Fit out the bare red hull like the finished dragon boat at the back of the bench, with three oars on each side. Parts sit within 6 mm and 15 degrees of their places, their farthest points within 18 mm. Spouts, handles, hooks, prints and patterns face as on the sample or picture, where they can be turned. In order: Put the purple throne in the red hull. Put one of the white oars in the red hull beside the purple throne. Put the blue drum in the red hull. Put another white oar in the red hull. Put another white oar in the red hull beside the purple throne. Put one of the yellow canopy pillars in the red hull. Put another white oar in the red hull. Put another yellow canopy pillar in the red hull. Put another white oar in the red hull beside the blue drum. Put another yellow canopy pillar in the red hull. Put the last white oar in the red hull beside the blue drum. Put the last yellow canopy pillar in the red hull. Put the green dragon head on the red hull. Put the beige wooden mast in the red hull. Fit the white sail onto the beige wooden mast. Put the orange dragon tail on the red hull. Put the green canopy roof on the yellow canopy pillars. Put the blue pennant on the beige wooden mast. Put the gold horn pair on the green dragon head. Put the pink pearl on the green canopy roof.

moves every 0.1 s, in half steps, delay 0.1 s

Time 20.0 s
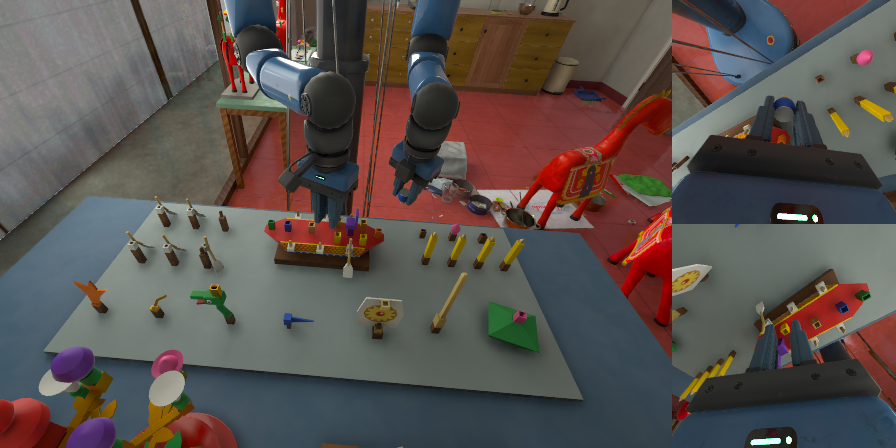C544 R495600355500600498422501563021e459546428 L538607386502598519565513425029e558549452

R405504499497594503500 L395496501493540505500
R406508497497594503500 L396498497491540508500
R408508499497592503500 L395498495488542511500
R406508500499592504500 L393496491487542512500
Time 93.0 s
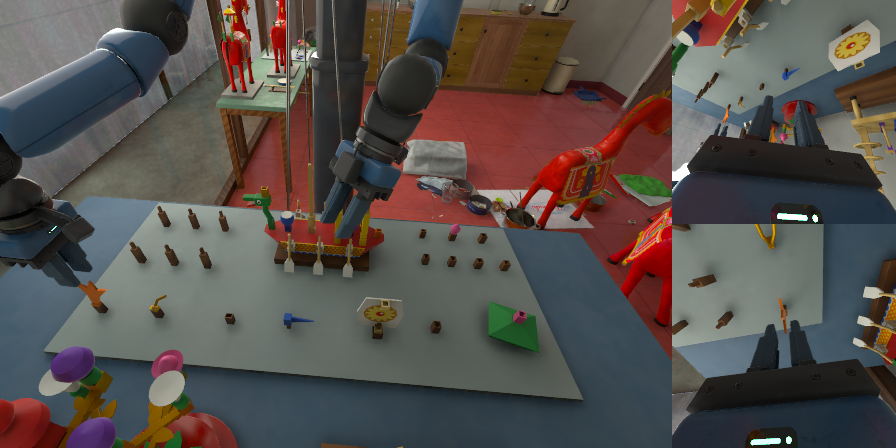C544 R394608325495600500493500400020e426528396 L506589332457587476548500413031e550547423

L559542442495568509500
L559540451496564510500
L557538457496554510500
L549536466498538506500
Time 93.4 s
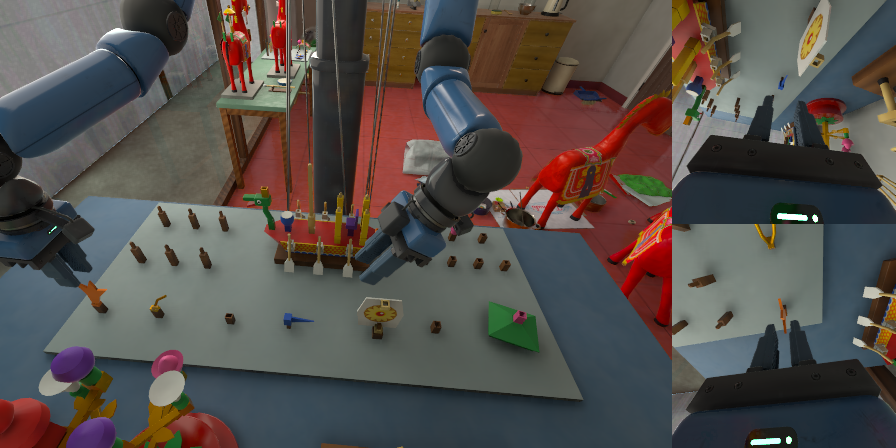C544 R394608325494600500493500400020e426529396 L518598320444582498504500400031e554539401

L538534475499522502500
L523528486500510500500
L511522494
L506512500
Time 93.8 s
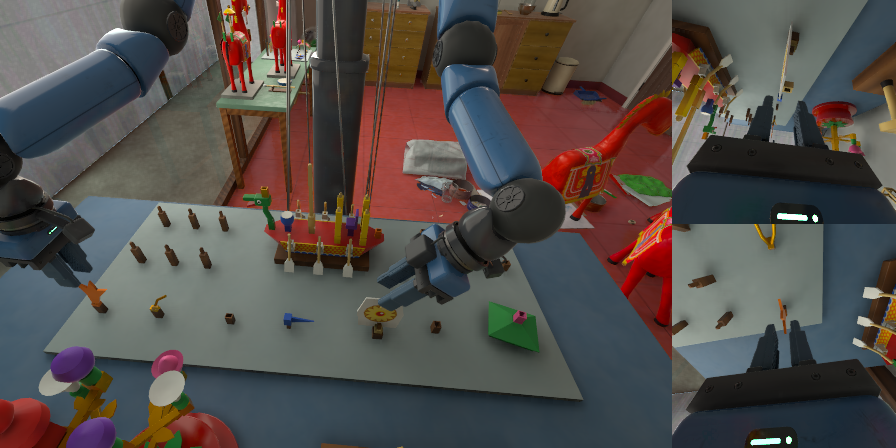C544 R395608325494600500493500400020e426528396 L524604316442582504493500400031e556533391

L502504501498500499500
hold
hold
L500504500
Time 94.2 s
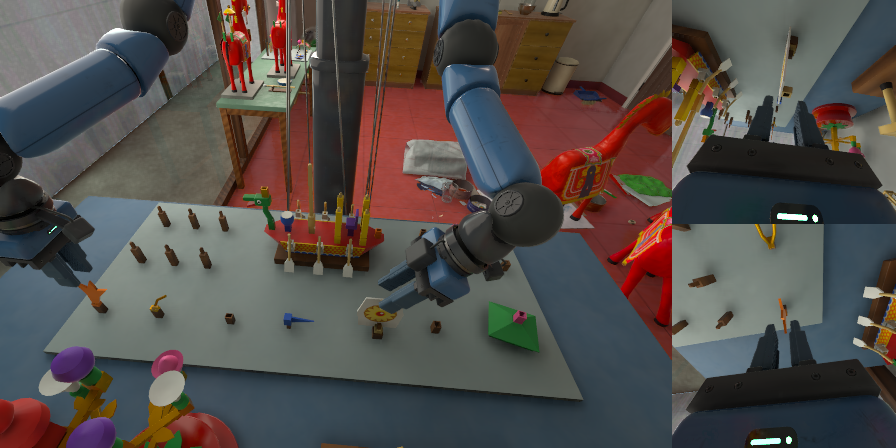C544 R394608325494600500493500400020e426528396 L524605316443582503493499400031e556533391

L500510500502500501500
L500516500
L502522501
L502522501
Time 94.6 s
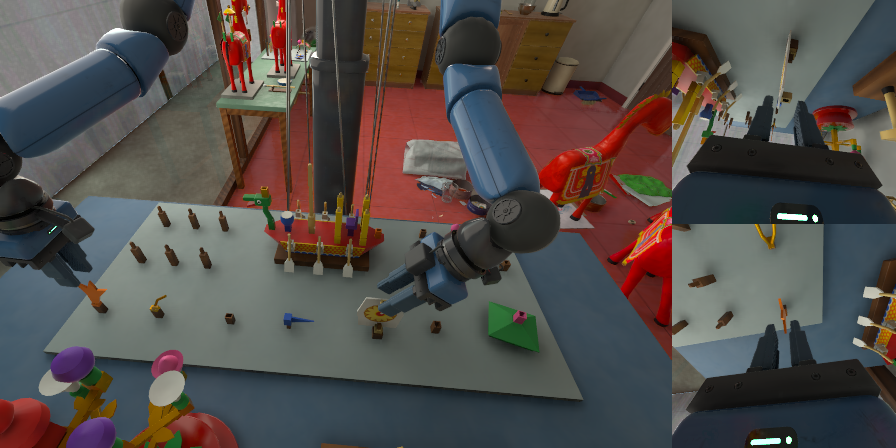C544 R394608325494600500493500400020e426528396 L524608316442581504493500400031e557532389

L500520500
L500516500
L500510500500500500478
L500504500
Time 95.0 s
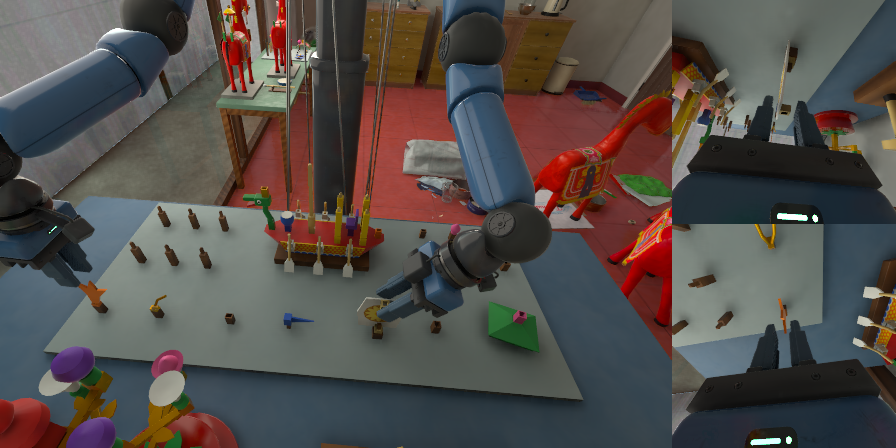C544 R394608325494600500493500400020e426528396 L524612316442581504493500400031e557530386

L500502500
hold
hold
hold
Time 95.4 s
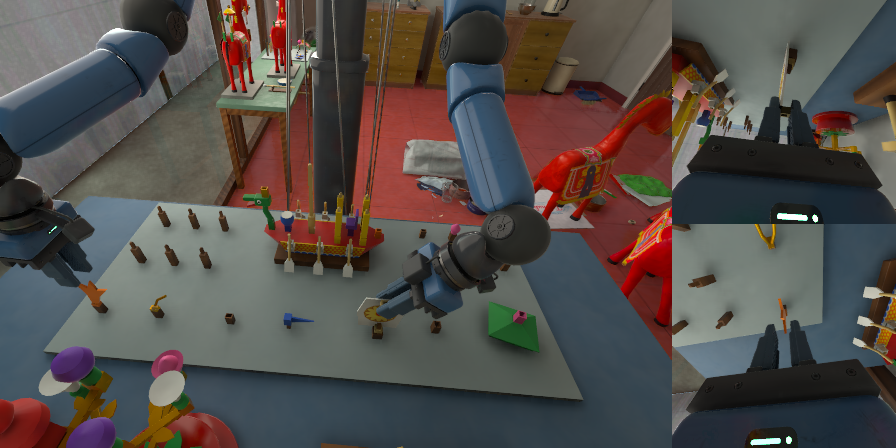C544 R394608325494600500493500400020e426528396 L524612316442581504493500400016e557530386

L499500502500500500493
hold
hold
hold
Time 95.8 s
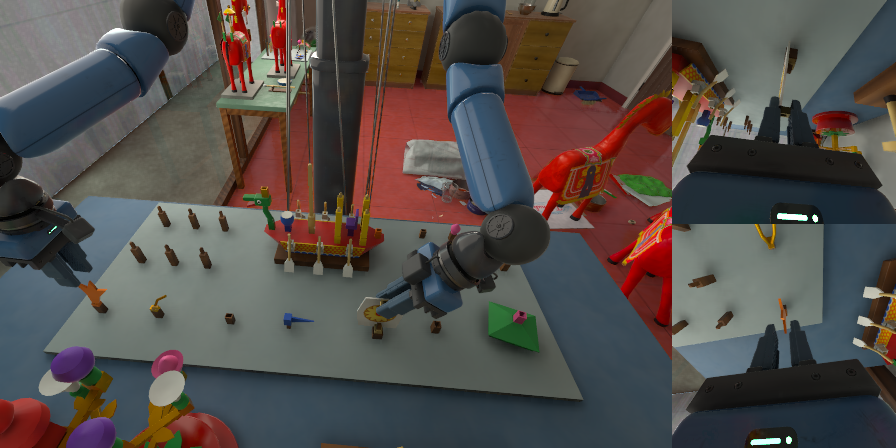C544 R394608325494600500493500400020e426528396 L524612316442581504493500400016e557530386

L502488501
L502472501
L499454502
L497438503
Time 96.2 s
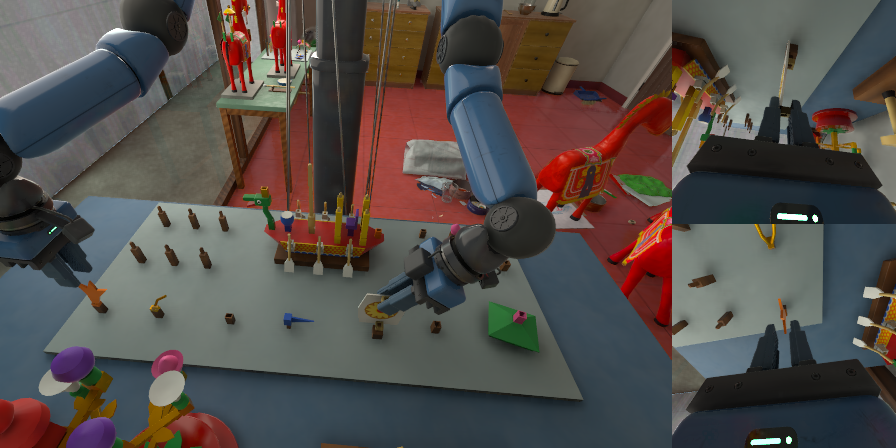C544 R394608325494600500493500400020e426528396 L524607316442582504493500400016e557533390

L494422510
L488410519
L479406532
L472410544
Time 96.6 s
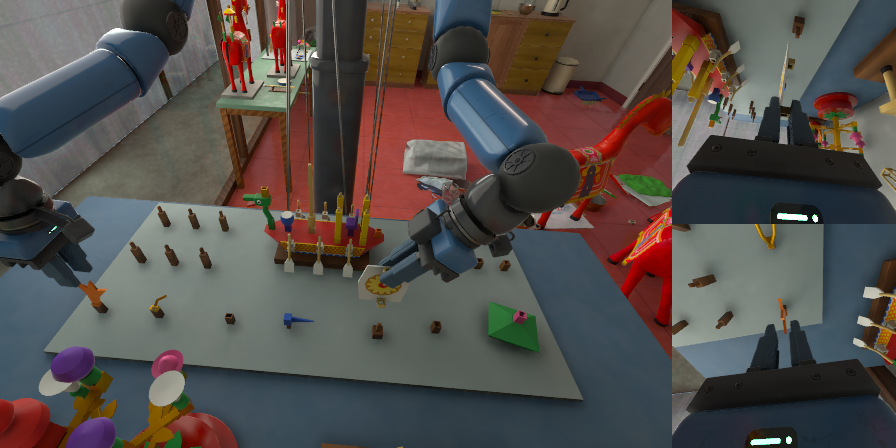C544 R394608325494600500493500400020e426528396 L522588320442582503493499400016e555538399

L464420556
L459430562
L455438569
L452444575
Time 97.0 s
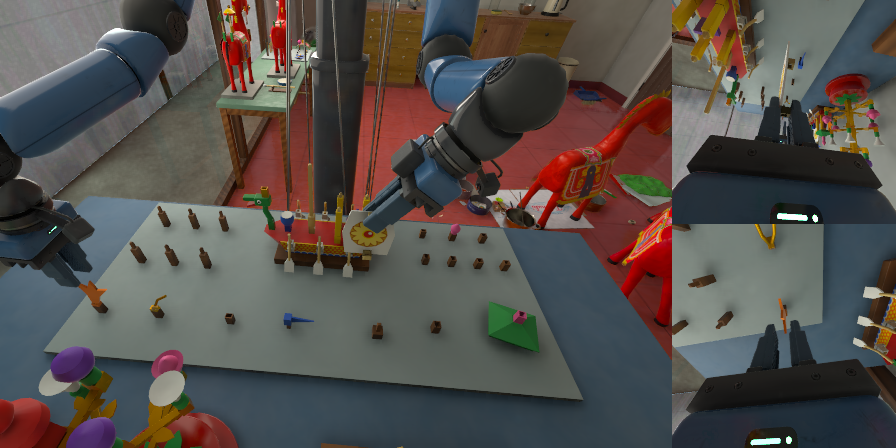C544 R394608325494600500493500400020e426528396 L513572334443582503493499400016e553543409

L450450578503502500500
L448456580
L447460581
L447460581
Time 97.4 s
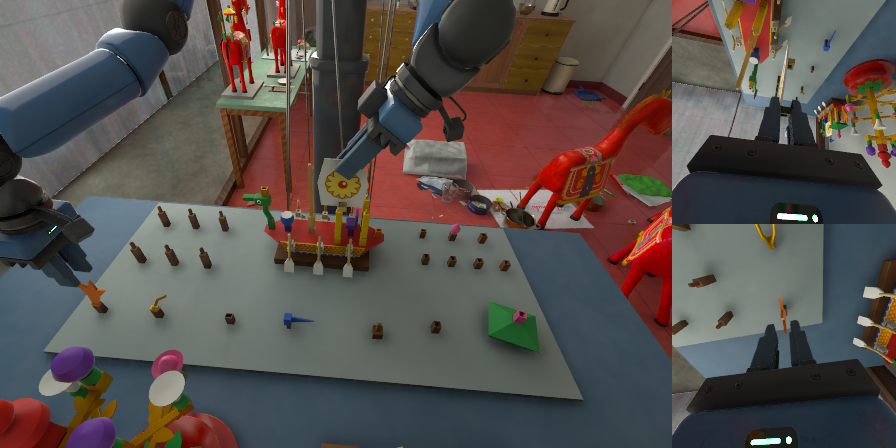C544 R394608325494600500493500400020e426528396 L502562351443582504493500400016e551546420

L450462578500502500500
L452466572
L460476561
L469488547
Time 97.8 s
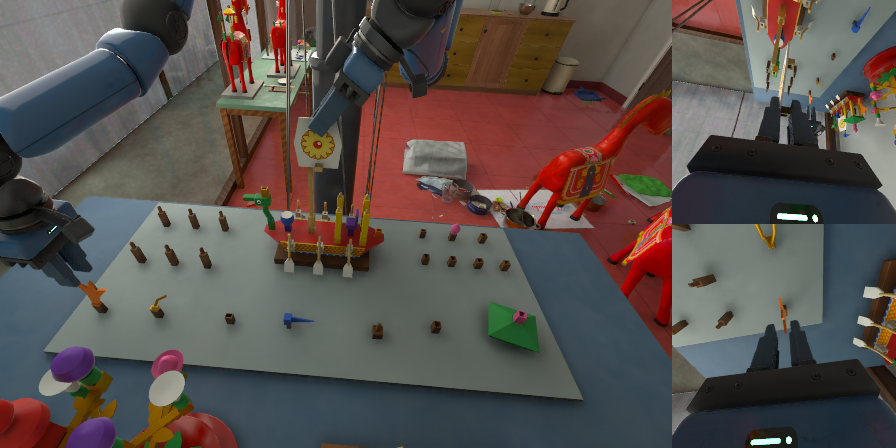C544 R394608325494600500493500400020e426528396 L492555367443582504492500400016e550548428

L483502528
L492512512
hold
L500504500
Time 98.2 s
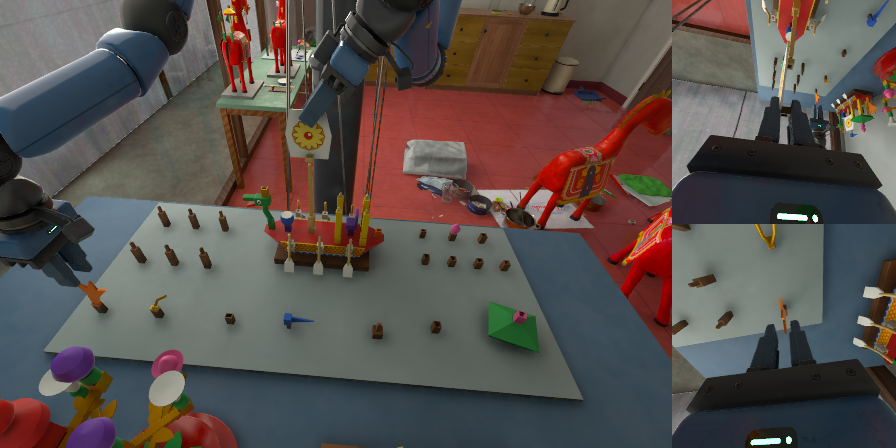C544 R394608325494600500493500400020e426528396 L490556371443582504492500400016e550549431

hold
hold
R500506500 L502500501
R500512500 L502504501499498502500
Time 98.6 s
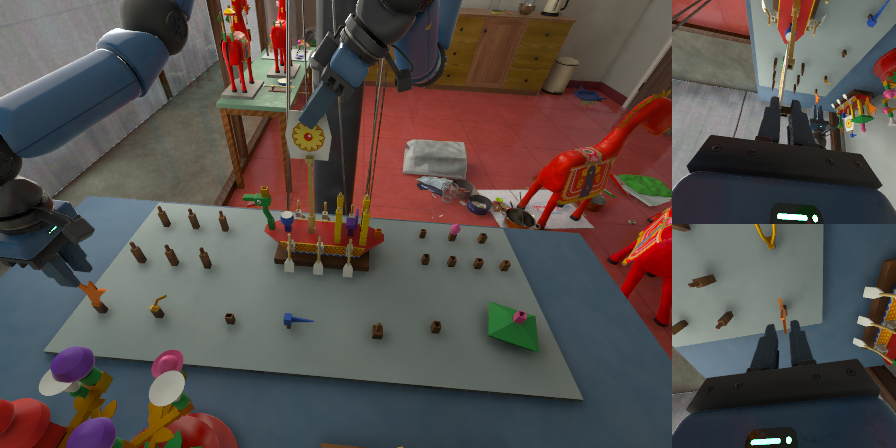C544 R394609325495600500493500400020e426528396 L490556371443582504492500400016e550549431

R498518499 L500508500
R498522499 L501510498
R500524500 L501510498
R500522500 L500508500
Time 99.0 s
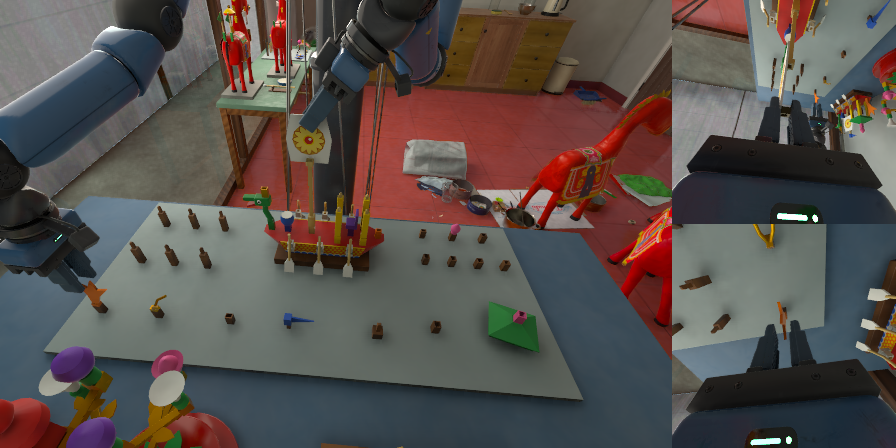C544 R394614325494600500493500400020e425526394 L490558370442582504493499400016e551549433

R500518500
R500510500500500500480
R502506501
hold
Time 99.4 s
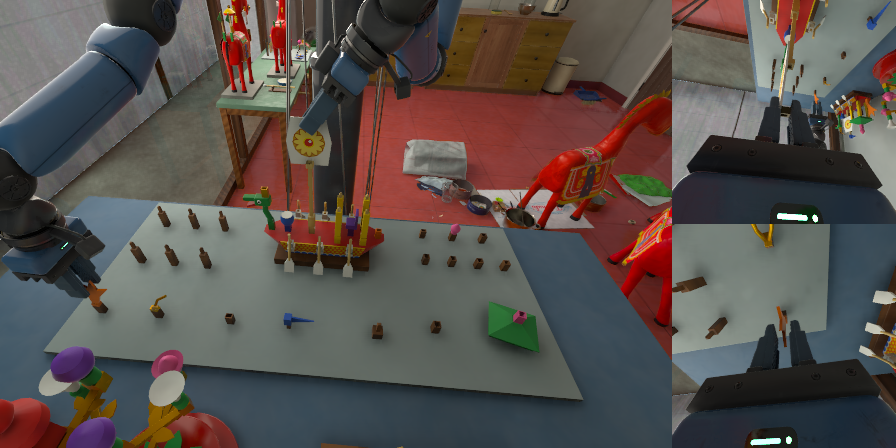C544 R394617325495600501493500400012e424524392 L490559370443582504493499400016e551549433

R500500500
R500500500
hold
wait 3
L500508500
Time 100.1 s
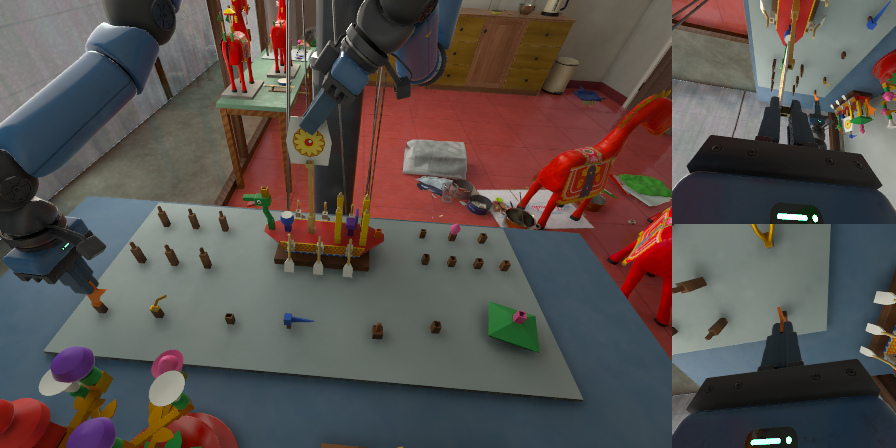C544 R394617325495600501493500400002e424524392 L490559370442582504493499400016e551549433

L500518500
L502530501
L502540501
L500546500
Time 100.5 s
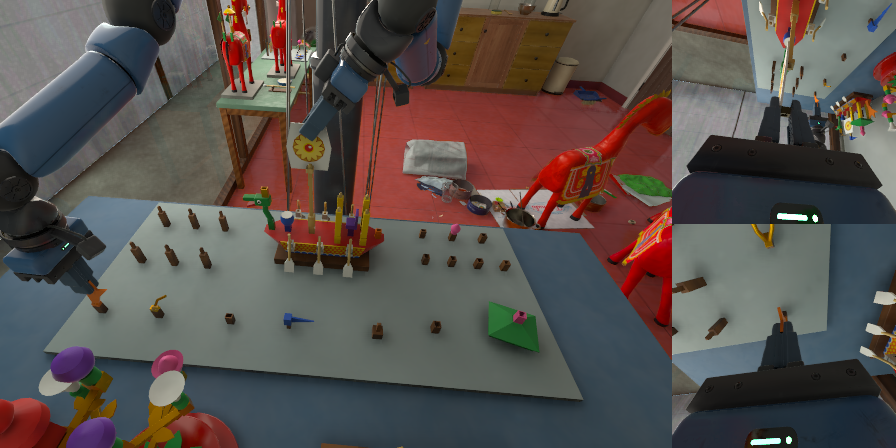C544 R394617325495600501493500400002e424524392 L490564370442582504493500400016e552549436

L500546500
L502540501
L502532501
L500526500
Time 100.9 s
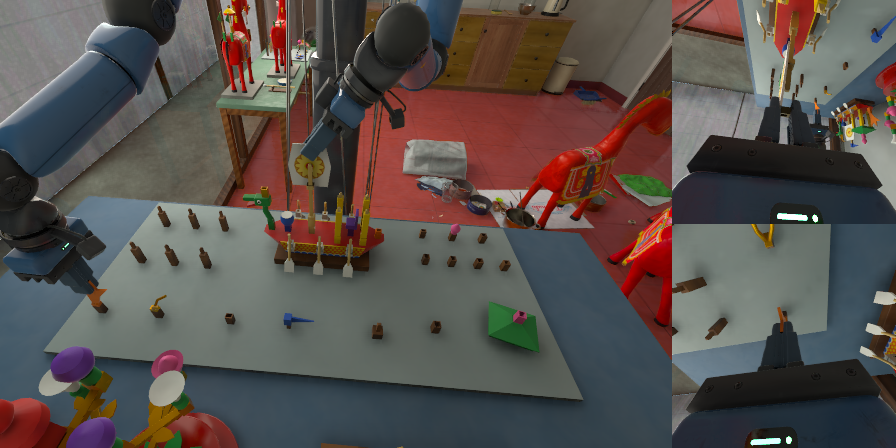C544 R394617325495600501493500400002e424524392 L490573371442582504493500400016e554549439

L500520500
L500516500
L500512500
L500512500
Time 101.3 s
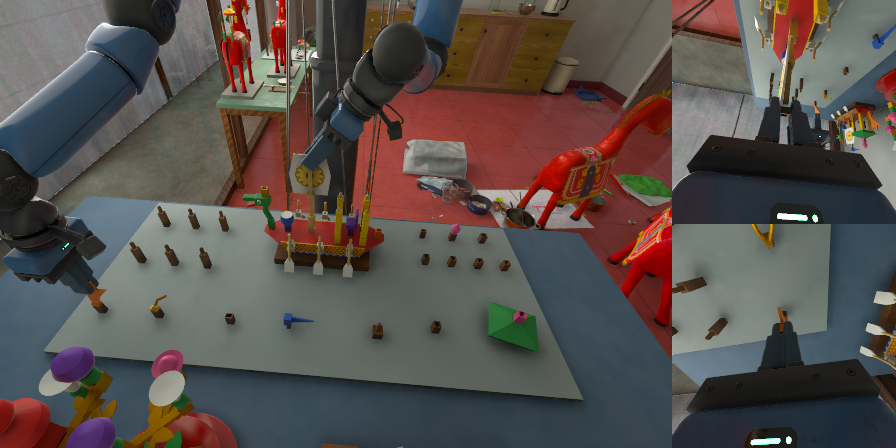C544 R394617325495600501493500400002e424524392 L490578370442582504493499400016e554549440

L502510501
L500506500
hold
hold
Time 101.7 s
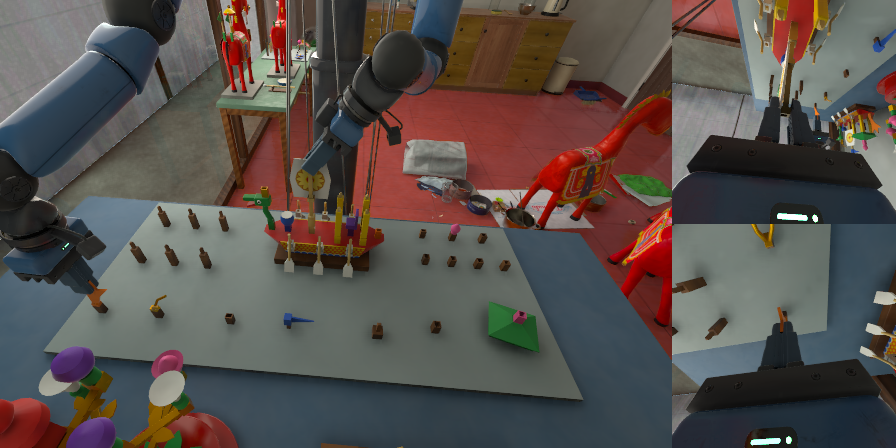C544 R394617325495600501493500400002e424524392 L490580370442582504493499400016e554549440

hold
L500506500
L500516500
L502526501
L502532501
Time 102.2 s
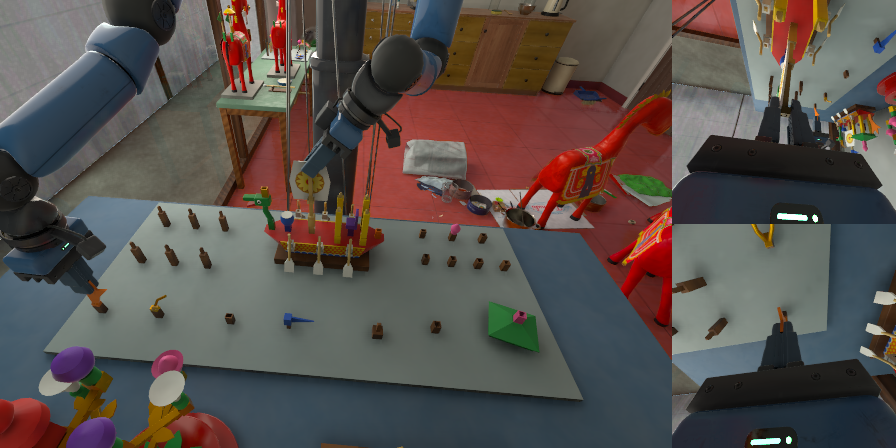C544 R394617325495600501493500400002e424524392 L490582370442582504493499400016e555549441

L500532500
L500528500
L500522500
L502516501
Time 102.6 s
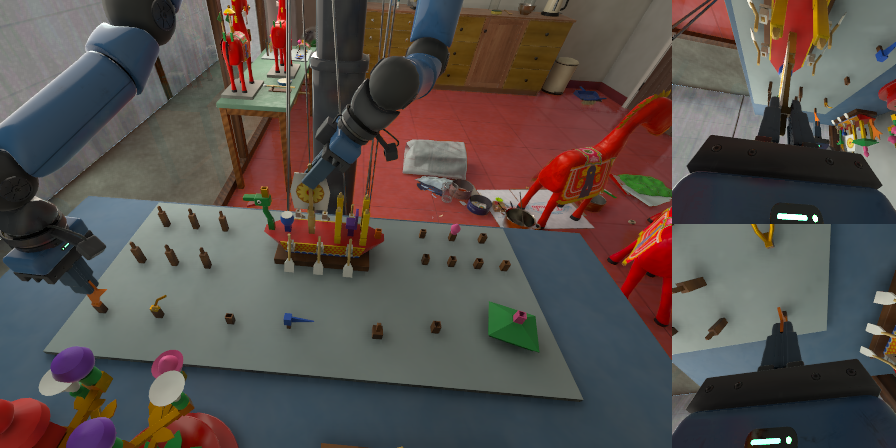C544 R394617325495600501493500400002e424524392 L490589370442582504493500400016e555549442

L502508501
hold
L500502500
hold
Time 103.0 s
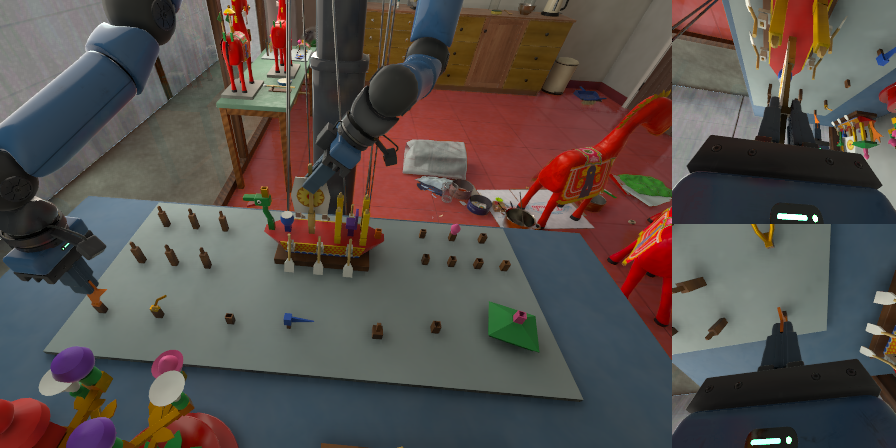C544 R394617325495600500493500400002e424524392 L490590370442582503493499400016e555549442

R500498500 L500502500500500500512
R500488500
R500474500 L500500500
R504458501
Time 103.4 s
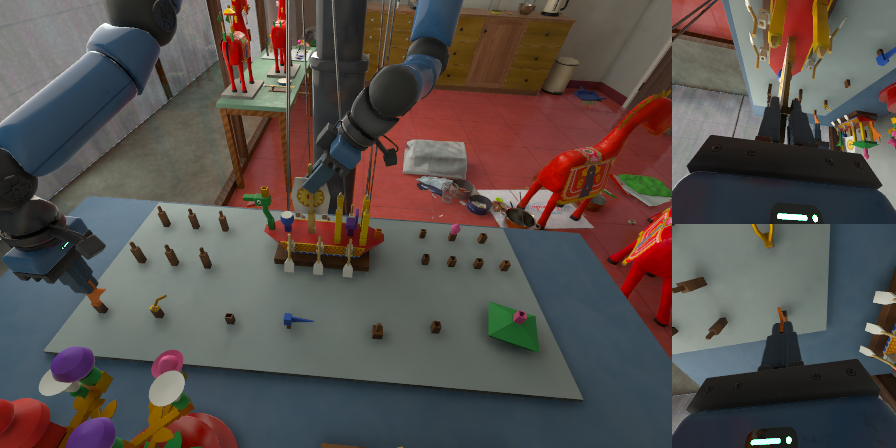C544 R394615325495600501493500400002e425526394 L490590370442582504493499400027e555549442

R511446502
R536446508
R564452512 L500496500
R586464514 L502486501
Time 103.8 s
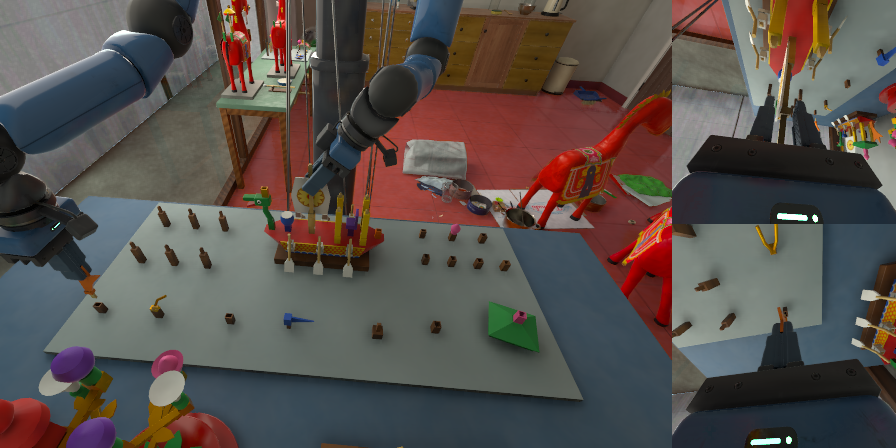C544 R400604326494600500493500400002e431533401 L490590370442582504493499400028e555549442

R597474517501500498500 L502472501
R602480518 L500458500
R600482516500500497500 L500448500
R600482516 L500446500
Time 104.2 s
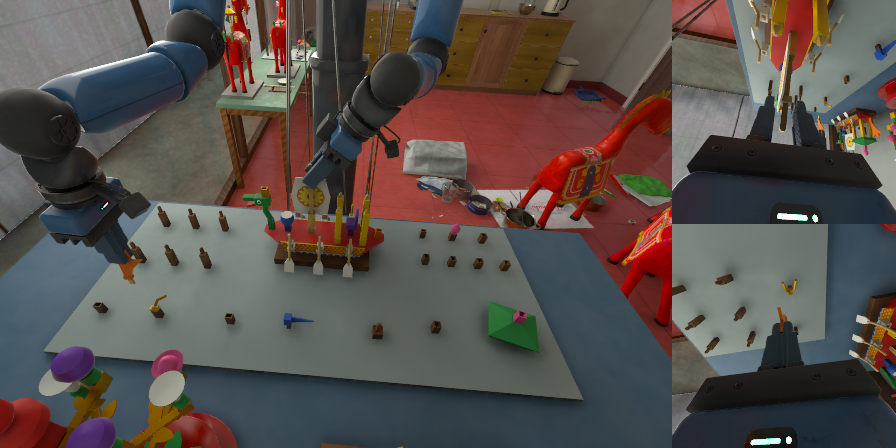C544 R421598329495600500493500400002e440539408 L490583370442582503493499400028e555549441

R600482519 L501450498
R600482519501500498500 L512464492
R599482518 L530484484501496498500
R600482519500500497500 L555506471501488496500
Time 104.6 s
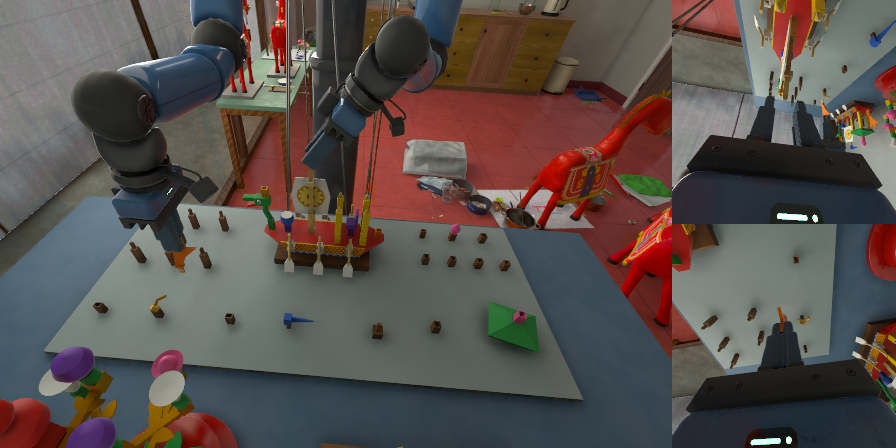C544 R443594333496600500493500400002e448541413 L492574369442582503494499400028e554549439

R600482519500500497500 L574522459500482494503
R599482521 L584534454499472492500
R599482521 L588538452502464489500
R599480521500500497500 L590538452503462487500
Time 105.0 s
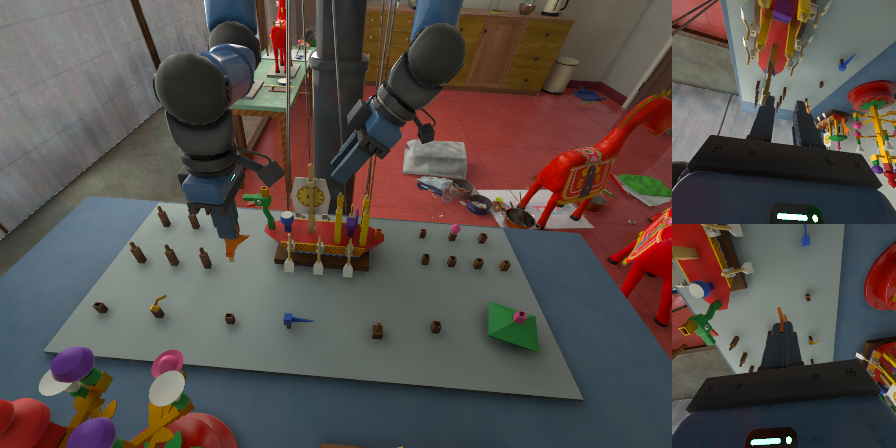C544 R465590337496600500493500400002e455542416 L509579360447585494511500401030e555549440

R599480524 L592540450502462486500
R599482524 L592540450502460486500
R599482524501500498500 L592538450503460487500
R597482527 L593538452505460488500
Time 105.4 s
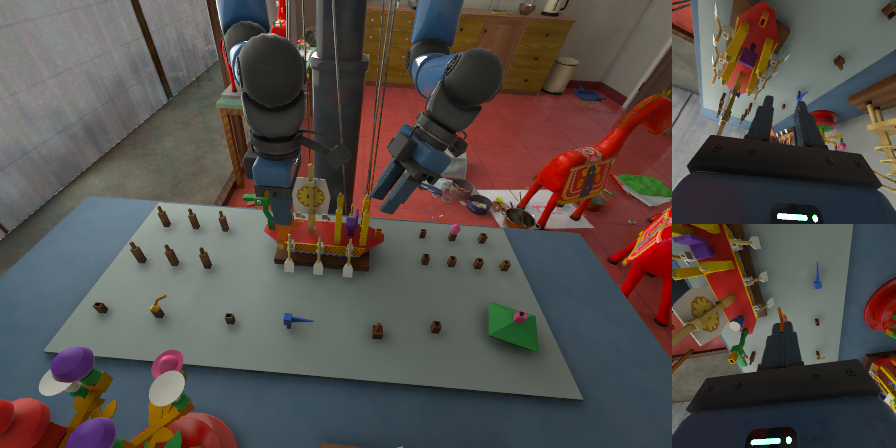C544 R487586342497600500493500400002e462541416 L529588349459589483539500408031e555549438

R595480528500500497500 L593540452505460488500
R595480531500500497500 L593540452508460488500
R594480535 L593538452508460488500
R590482540501500498500 L592536453506460490500
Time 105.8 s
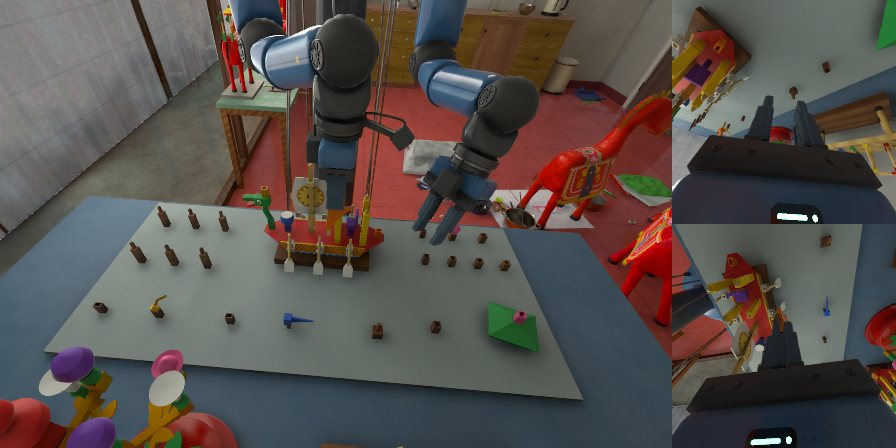C544 R508582349498600500493500400002e470540416 L549596339472593477564501423031e557549430

R587484547 L592538453508460491500
R569492555500500497500 L591538455511460491500
R553502558 L591536455511462491500
R537530552 L589536456509464492500
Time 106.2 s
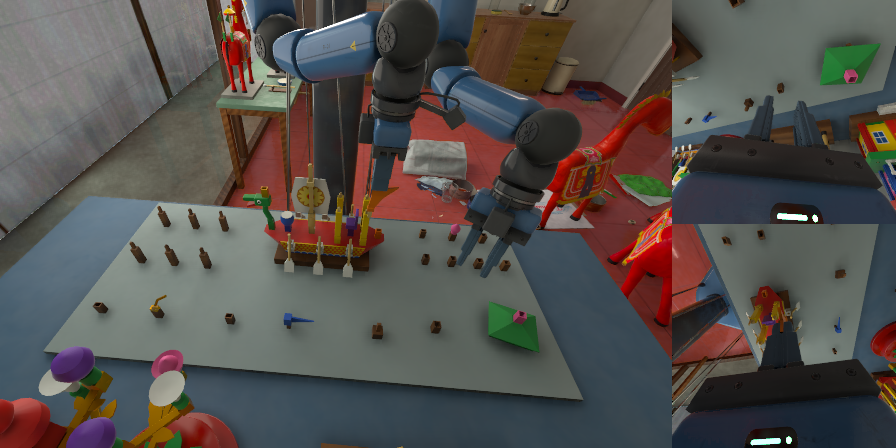C544 R526579360500600500493500400002e475540419 L569605329485596478584501446031e561546418

R524556540501500498500 L584536459508468494500
R514566523 L571536464504478495500
R506564511 L555534471503490497500
R502546504 L531528482501496498500
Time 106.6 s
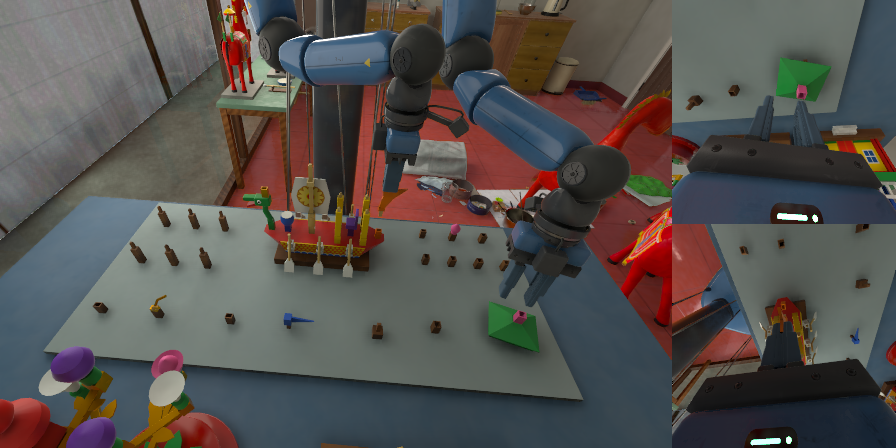C544 R531591367500600501493501400002e475541423 L587613320492598480593500464031e568541405

R500528500 L512520492
R500512500 L503510500
R499502502
hold
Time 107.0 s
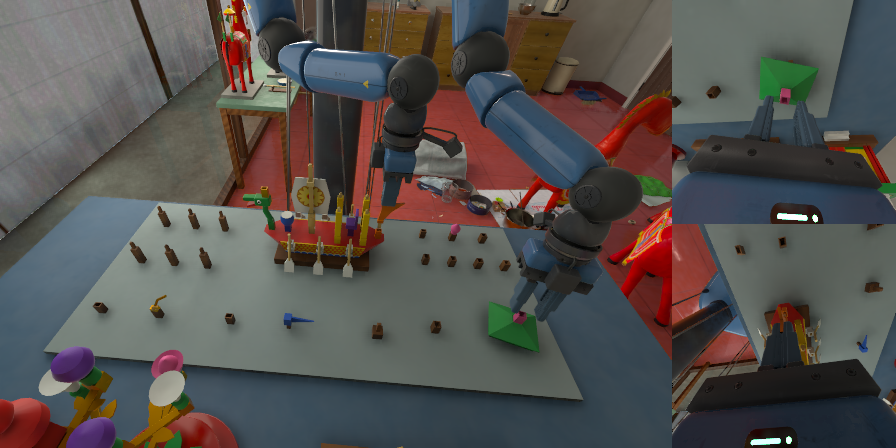C544 R531597367500600501493501400002e474541424 L590617319493598481594500465031e569539403

hold
R501502498 L500506500
R501504498 L501512498
R501508498 L501516498
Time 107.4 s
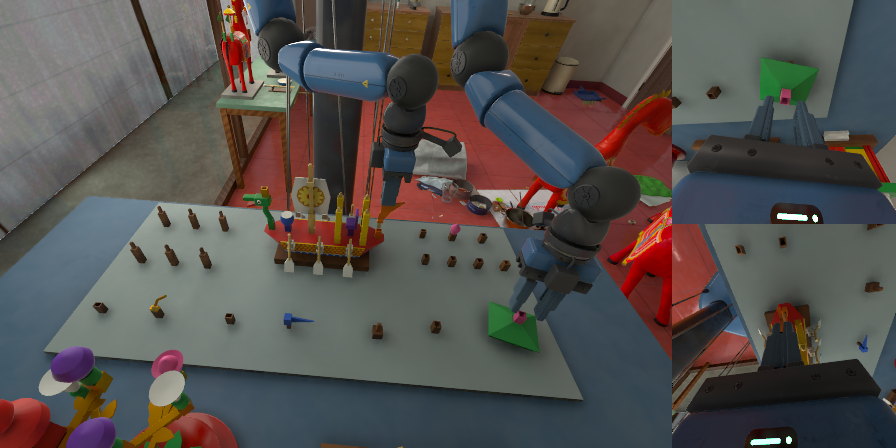C544 R531597367500600500493501400002e474541424 L590618319493598481594500465031e569539403

R500510500 L500520500
R499512502 L499520502
R499514502 L500518500
R500516500 L500514500
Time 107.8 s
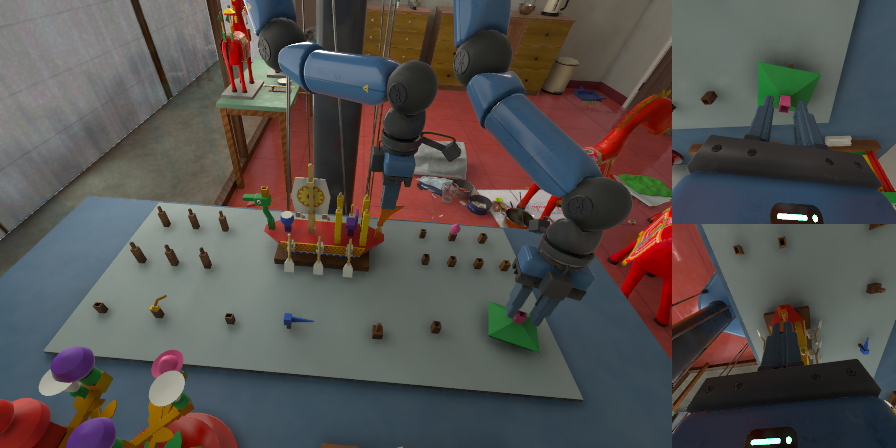C544 R531599367500600500493500400002e474541423 L590622319493598481594500465031e570538401

R500520500 L500510500500500500478
R499522502 L501508498
R499524502
hold
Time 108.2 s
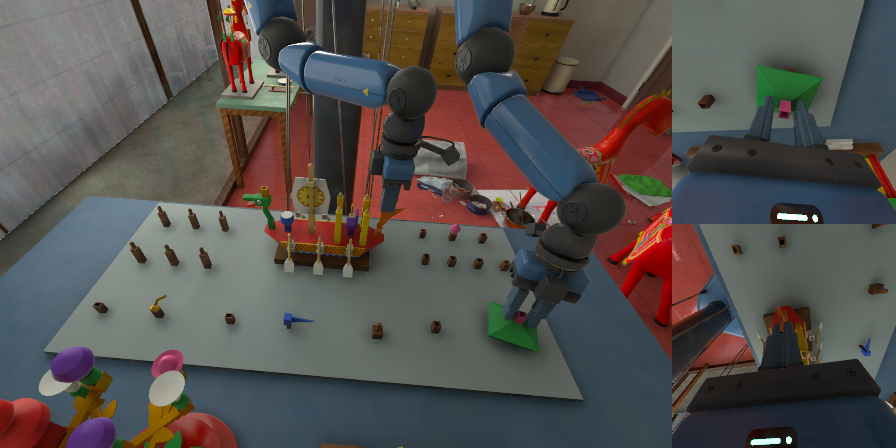C544 R531601367500600500493500400002e475541423 L590624319493598481594500465023e570538400

hold
R499512502500500500500
hold
L500500500500500500495
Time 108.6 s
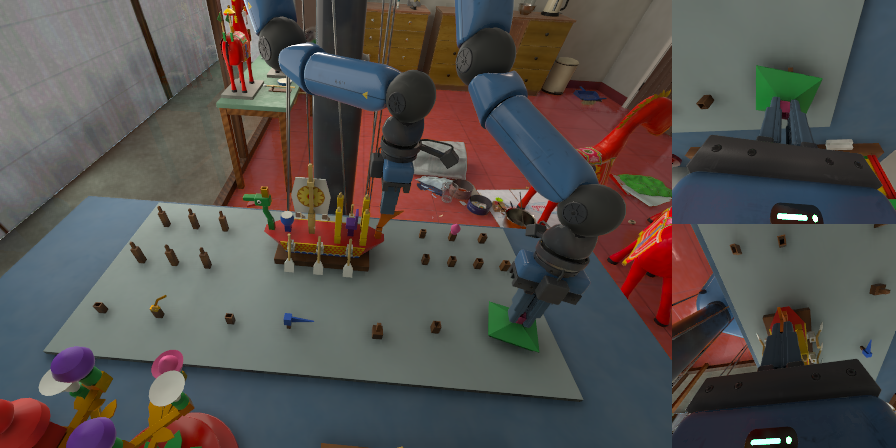C544 R531602367500600500493500400002e475541423 L590624319493598481594500465013e570538400

hold
hold
R499512502
R499514502
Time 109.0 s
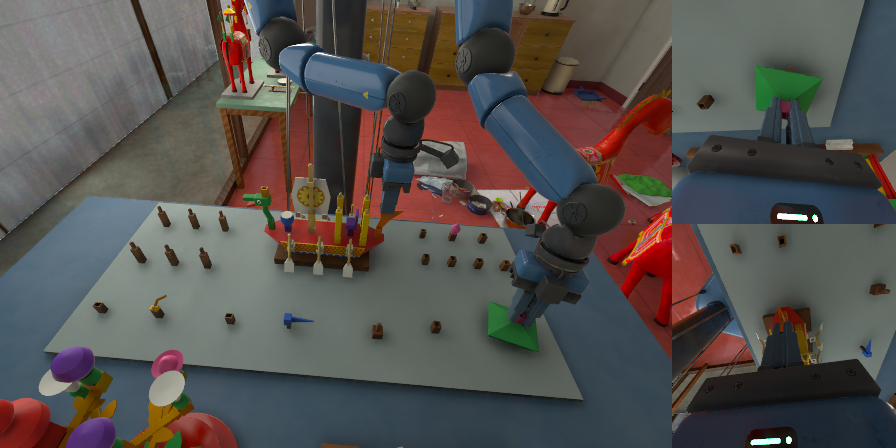C544 R531602367500600500493500400002e475541423 L590624319493598480594500465013e570538400

R499516502
R497516500
hold
hold
